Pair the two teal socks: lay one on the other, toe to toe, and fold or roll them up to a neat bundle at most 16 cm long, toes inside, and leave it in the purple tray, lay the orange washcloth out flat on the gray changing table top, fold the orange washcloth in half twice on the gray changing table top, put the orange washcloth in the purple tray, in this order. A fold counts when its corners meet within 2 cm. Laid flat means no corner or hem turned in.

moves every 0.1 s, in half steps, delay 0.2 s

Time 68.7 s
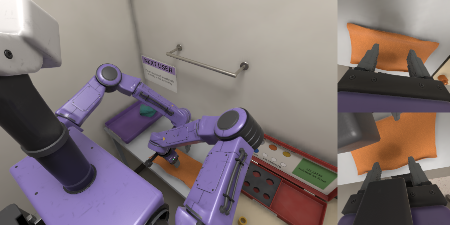C543 R489691364518596522577500436064e535586317 L503692382500600500579500438064e435590393

hold
hold
R500500500
R500514500 L500514500
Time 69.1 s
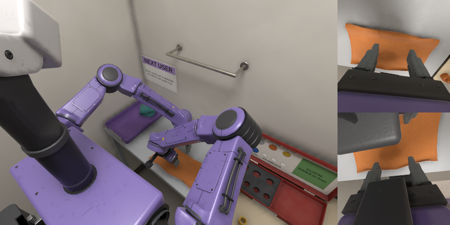C543 R489691364518596522578500437064e534586317 L503692381500600500578500437064e435590392

R502554500 L500554500500498500500
R502594500502500498500 L500596502
R502616500 L500616502
R500608500502500500497 L500608502500500498497
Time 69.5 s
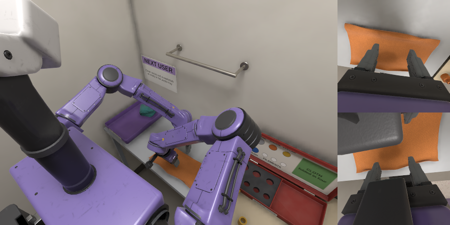C543 R489697364518596522578500437064e533590319 L503698381500600500578500438064e437593392

R500574498 L500574500500500498500
R498540498500500500483 L500540500500500498484
R498514496 L500516500
R498510494500500500490 L500508502500500500490
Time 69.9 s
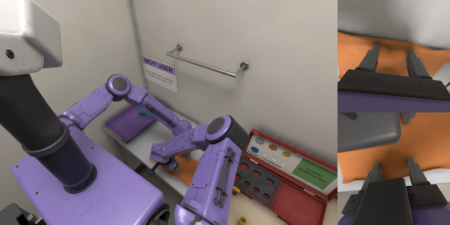C543 R490711364518596523578500437048e531599322 L504711382500600500578500438048e441602391

R498510494500500500490 L502508504500500500490
R498510496498500500490 L504508506500500500490
R498510494498500500490 L504508508500500500490
R498510494498500500490 L504508508500500500490
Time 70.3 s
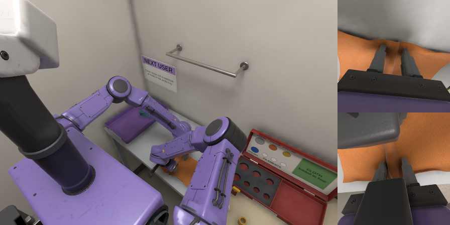C543 R489711364519595524578500437027e530599323 L504712382500600500578500438027e441602391

R496510492498500502490 L504508508500500500490
R496504492498500502491 L507502510500500500490
R496486492496498502491 L504484508500500500491e492492504
R498474494496498502495 L504470508500500500492e488486507
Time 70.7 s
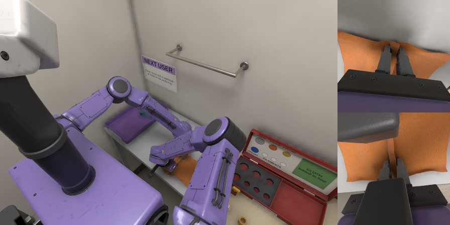C543 R489711364519595524578500437009e530599323 L504712382500600500578500438016e441602391

R498472496 L502470504500500498495
R500478498500500500500
hold
hold
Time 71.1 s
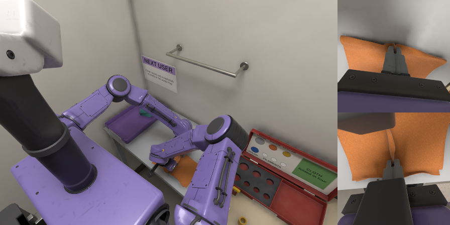C543 R488707363518596523578500438004e531596322 L504708383500600499578499438004e439600392

R500500500500500500490
L502500502500500500490
hold
hold
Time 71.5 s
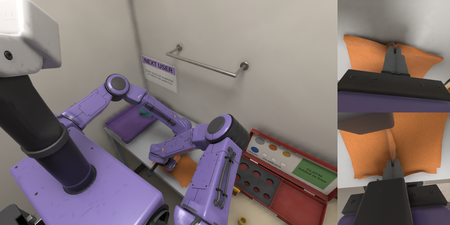C543 R489707363519596523578500437004e531596322 L504708383500600499578499438003e439600392

L500508500
L500516500502500500510
L504518498
R500500500 L508512494500500500518
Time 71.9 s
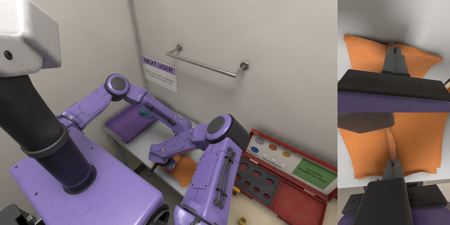C543 R488707363519595523578500438004e531596322 L504708383500600499578499438008e439601392

L512506491
L512502491
L510510493
L506516496500500500497
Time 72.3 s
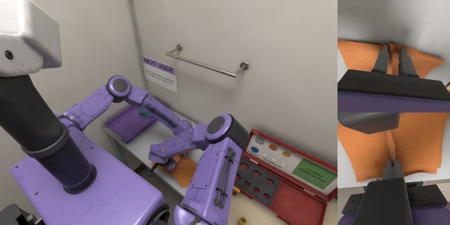C543 R488707363519596523578500438004e531596322 L506710382500600499578499438026e441602391

L502518498
L500514500502500500495
L498510502
L496508504500500500492
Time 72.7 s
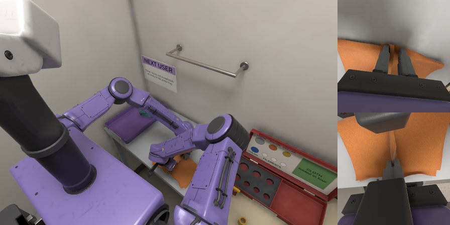C543 R489707363519595523578500437004e531596322 L506712381500600499578500438019e442603391

L494508506
L494508506500500500496
L492508506
L492508508500500500495
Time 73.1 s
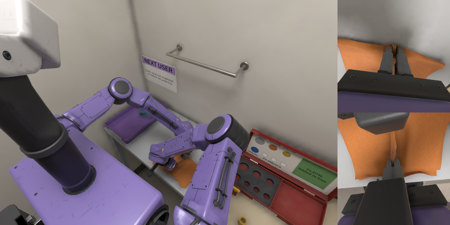C543 R489707363519595523578500437004e531596322 L506712382500600500578500438009e442603391

L490508508500500500495
L490506508
L492490506
L494474504
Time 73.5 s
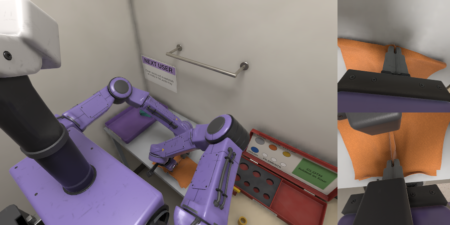C543 R489707363519595523578500437004e531596322 L505712382500600500578500438004e441603391

L498470504500500500490
hold
hold
hold
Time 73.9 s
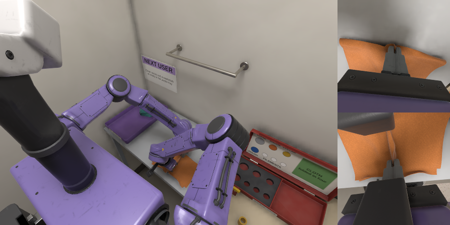C543 R488707363519596523578500438004e531596322 L504708383500600500578500438003e440600392

hold
hold
hold
L500506500506500508500
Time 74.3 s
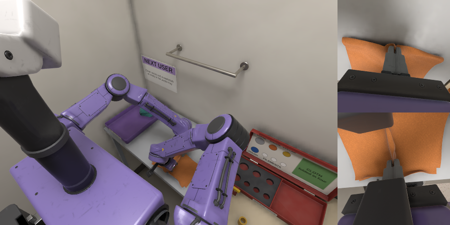C543 R489707363519595523578500438004e531596322 L504708383500600499578500438003e440600392

L500510498513500513518
L504510496515500517500
L510506493515500517528
L512502491513500515500
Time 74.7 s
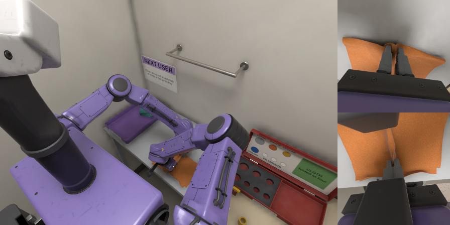C543 R488707363519595523578500438004e531596322 L504709383494600505578508438035e443600389

L514500491511500513500
L510508493
L506516496504500504497
L502518498
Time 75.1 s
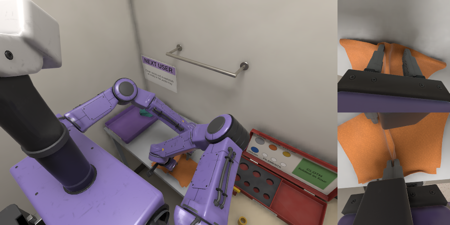C543 R489707363519595523578500438004e531596322 L506709381487599510577516438042e449601384

L500514500502500500493
L496512502e496512504
L494510504500500502495e492510506
L492512506e494512506
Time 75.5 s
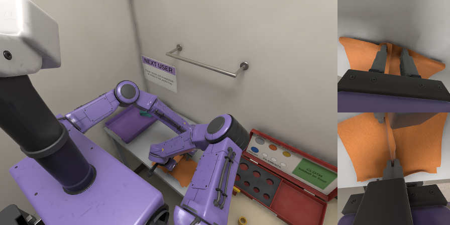C543 R488707363519595523578500438004e531596322 L506711381487599511577517439032e450602384

L490512508500500502494e496508504
L488512509e496506504
L488512509e496500502
Le498504502
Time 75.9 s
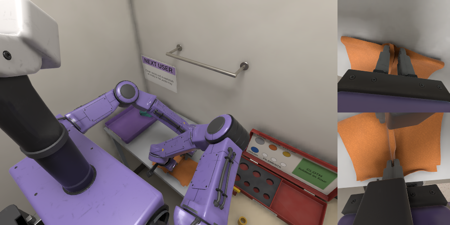C543 R488707363519595523578500437004e531596322 L505711382487599510577517439022e449603385

hold
hold
hold
L496504504498500496500
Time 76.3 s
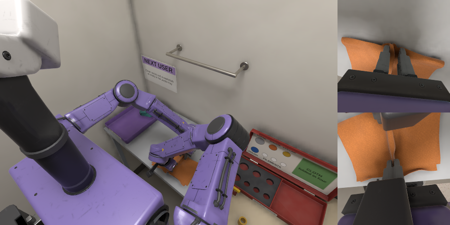C543 R488707363519595523578500438004e531596322 L505711382487599510577517439022e449603385

L498498504494500492491
L496498504491500488500
L496498504489500489494
L496500504491500488500
L496502504491500488500
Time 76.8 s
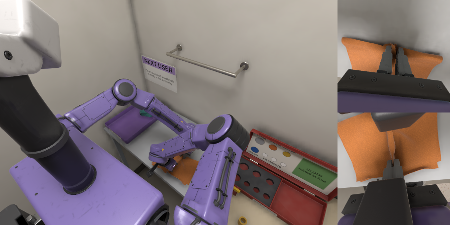C543 R488707363519595523578500438004e531596322 L505710383491599507578512439010e445602388

L494504504491500488500
L494502506491500488500
L496490504493500490500
L496480502
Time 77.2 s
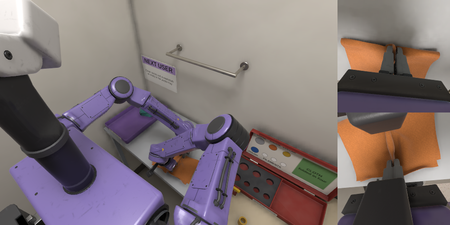C543 R489707363519595523578500438004e531596322 L504710383497600502578504438009e441602391

L500478502
hold
hold
hold
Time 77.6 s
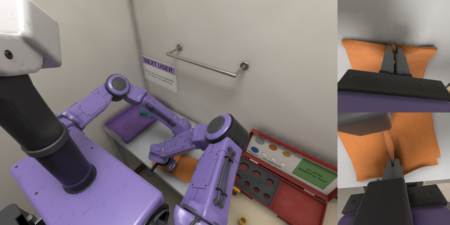C543 R488707363519595523578500438004e531596322 L503708383500600500579500438008e439600392

hold
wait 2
L500506500504500506500
L500514500509500512500
L500520500513500517500
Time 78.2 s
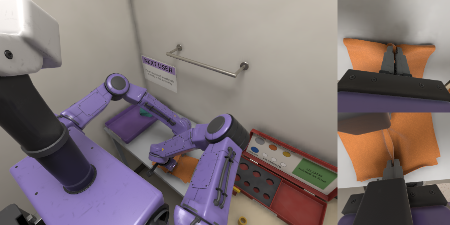C543 R489707363519595523578500438004e531596322 L504708383500600500579500438008e439600392

L500522500515500519500
L500520500515500517500
L502516500513500513506
L502512500
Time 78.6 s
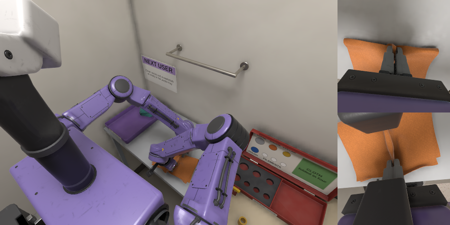C543 R489707363519595523578500438004e531596322 L504711383490599507578512439009e446601388

L502510498504500506510
L504508496
L508508494500500502510
L510508492
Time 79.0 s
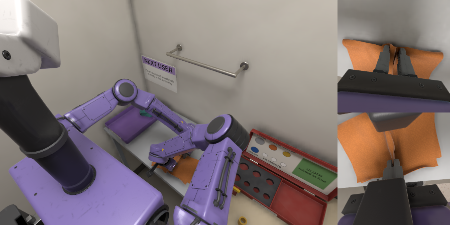C543 R488707363519595523578500438004e531596322 L504711383487599511578517439022e448602385

L512508491500502500511
L512508491
L510506492500500500497
L506492494
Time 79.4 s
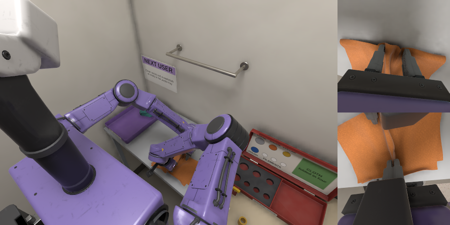C543 R488707363519595523578500438004e531596322 L506710382487599510577517439041e449602384

L504480498
L502476500
hold
hold
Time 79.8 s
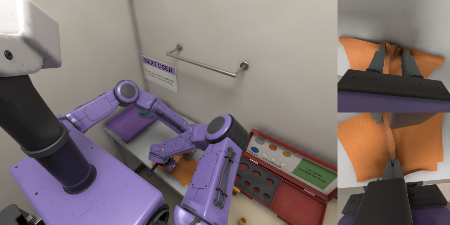C543 R489707363518596523578500438004e531596322 L507709381487599510578517439038e450601384

hold
L500500500500502500503
L500500500500502500503
hold
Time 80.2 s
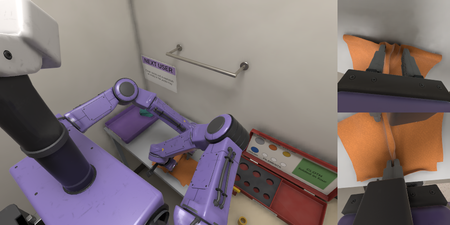C543 R489707363519595523578500437004e531596322 L506707381487599510577517439041e449600384

hold
L496500504500500498491
L492502506498500498484
L489502511496500496500
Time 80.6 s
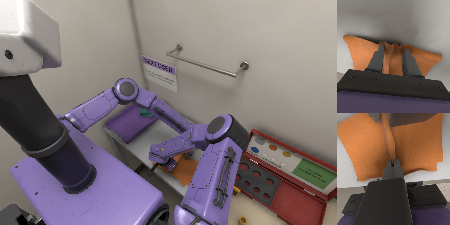C543 R488707363519595523578500438004e531596322 L506707381487599510577517438032e449600384

L489506511496498496500
L490518507e489516513
L494530504498500498491
L496530502498500498500
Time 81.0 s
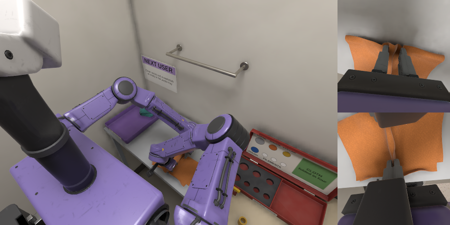C543 R488707363519595523578500438004e531596322 L505708383489599509577514438025e447600386

L496520502498500496492
L496508504498500494500
L492508506498500494500
L492508506496500494500
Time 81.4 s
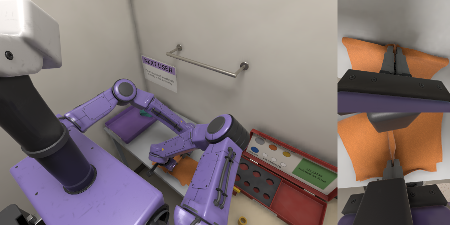C543 R489707363519595523578500437004e531596322 L504711383490599507578512439007e446602387

L492506506496500494500
L496490504492500490500
L500472502487500485500
L502470500
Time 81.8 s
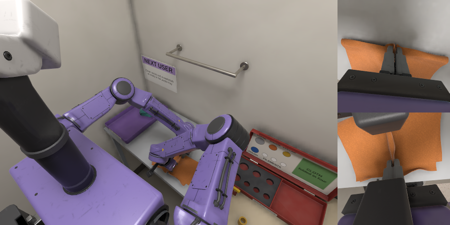C543 R489707363519595523578500438004e531596322 L503711383493600505578508438007e443602389

L502478498493500490495
L502490498
hold
hold
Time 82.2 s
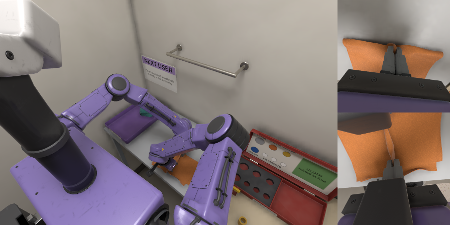C543 R488707363519596523578500438004e531596322 L503708383500600500578500438003e439599392

hold
hold
hold
R500516500 L500516500
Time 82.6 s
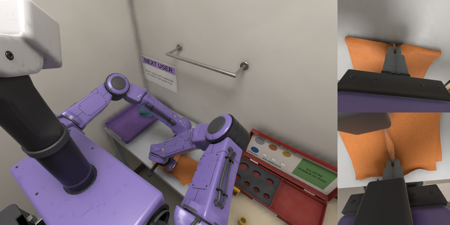C543 R489707363519595523578500438004e531596322 L504707383500600500578500438003e439599392

R500532500 L500532500
R500536500 L500536500500500502500
R500526498500500500510 L500528500502500502510
R504514496 L500520498502500504509
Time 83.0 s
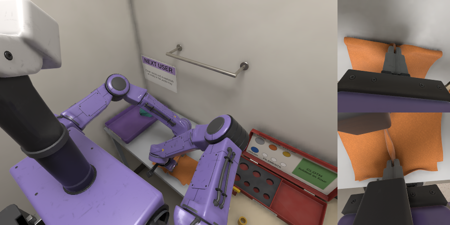C543 R489709363519595523578500438004e531598323 L504710383500600500578500438003e440601392

R508510494498500500513 L504516498500500502508
R511510489 L508508496
R515510489498500500512 L510508493500500500517
R519510485 L512508491
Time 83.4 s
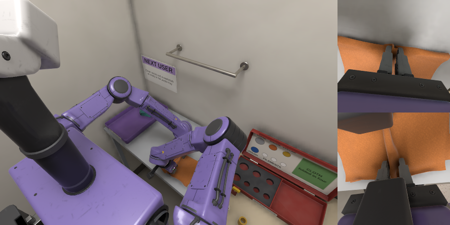C543 R489711362519595524578500437027e531598322 L504712383499600501578501438021e442603391

R519510487498500500513 L512508491500500502509
R521510485 L512508491
R519510487498500500512 L512508491500500502509
R521510485 L512508491
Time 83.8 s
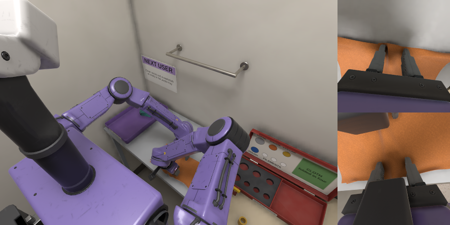C543 R491711360518595524578501438052e533598321 L506712382499600501578501438038e443603390

R519508487e512502493 L512506491
R515498489e510496493 L510496493500500500500
R512486491e512490491 L506484496
R508474496 L504470498498500498500
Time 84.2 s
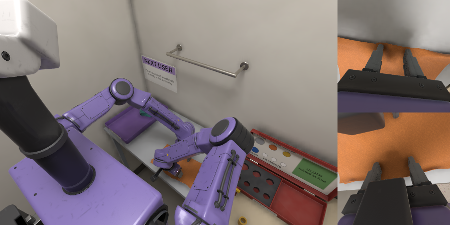C543 R493711359518596524578501438064e535597320 L507712380499600501578501438046e444603389

R502466498 L500462500e486478509
R498472500 L498468500e486484509
R498484500
L500494500
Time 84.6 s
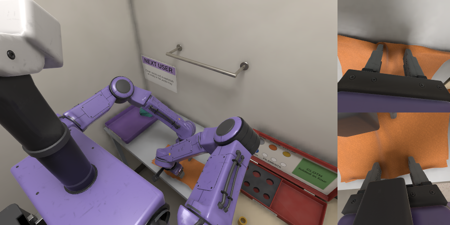C543 R494707358518596523578500437064e537594318 L508707380500600500578500438047e443600390

hold
hold
hold
R501506518500500500486 L500510498500500500503
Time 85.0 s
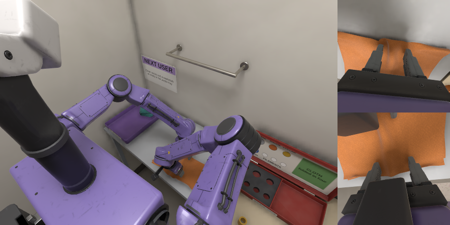C543 R494706358518596523578500438064e537594318 L508706380500600500578500438047e442600390

R502516534500498500500 L502520498500498500500
R502528534 L504532498
R501536522 L502538498
R501530510 L502532500
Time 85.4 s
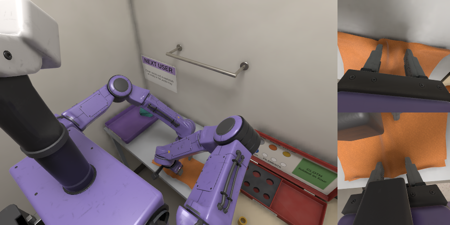C543 R494708362518596523578500438050e536596319 L508708380500600500579500438050e443602390

R500520502 L500520498
hold
L500508500
R500510500500500500500
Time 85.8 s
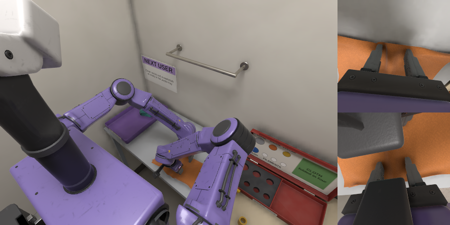C543 R495711363518596523579500438050e535598320 L508712380500600500579500439050e444604389

R500510500500500500496 L500508500498500500497
hold
hold
hold
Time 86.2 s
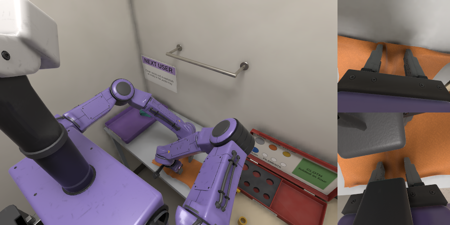C543 R494711363519595523579500438047e535598320 L508712380500600500579500439047e444604389

R502510500500500500490 L500508500500500500490
R504510498 L504508498500500500490
R508510496500500500490 L506508496500500500490
R512510493500500502490 L510508493498500500490
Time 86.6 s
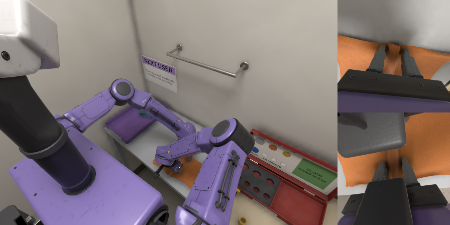C543 R495711363519595523579500438028e534598320 L508712379500600500579500439028e444604389

R514510491500500502490 L512508493498500500490
R515510489498500500490 L514508491498500500490
R516510491498500500491 L514508491498500500491
R516510491498500500491 L513508489500500500491
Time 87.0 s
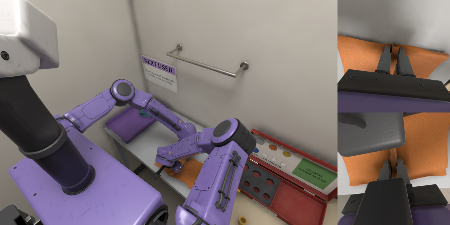C543 R496711362518595524579500438010e536598320 L510712378500600500579500439010e445604388

R516506491 L512504491500500500495
R512490491 L510488493500500500495
R510474493 L506472498
R504472498500500500495 L504470500
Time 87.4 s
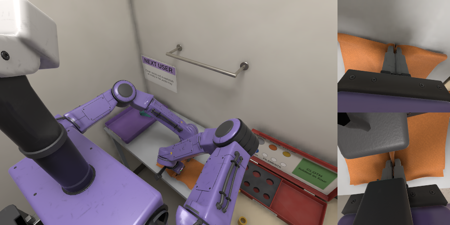C543 R498710360518596523579500438006e537597319 L511711377500600500579500439004e447604387

L500476500
R498490498 L498490498500500500490
hold
hold
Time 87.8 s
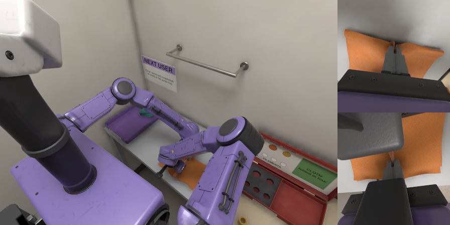C543 R498707360518596523579500438003e538594317 L511708377500600500579500439004e446601387

hold
hold
R523476479498502496500 L525474477496502496500
R546452458496506494500 L550450455494506492500e513488487
